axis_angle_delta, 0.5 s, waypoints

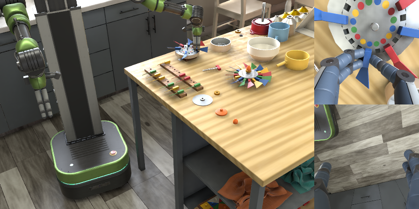R 659 -172 1046, 0 0 -100, 100 0 0, 126, tips 0 -75 146, 12 74 147, -12 74 147. L 149 726 868, 4 -2 -100, -87 49 -4, 7, tips 0 13 145, 12 -11 146, -12 -13 146. Base. Camera 1911 -129 1810, -78 26 -56, 35 93 -6

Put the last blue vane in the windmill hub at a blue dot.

right position: 0.0 0.0 0.0; rotation: 0.43 -0.90 0.01 0.1
left position: 0.0 0.0 0.2; rotation: 0.35 0.93 -0.06 0.4; gripper: 1.3; thumb: 0.0 0.4 0.0; index: 0.0 -0.4 0.0; middle: 0.0 -0.4 0.0
base: 0.0 0.0 0.0
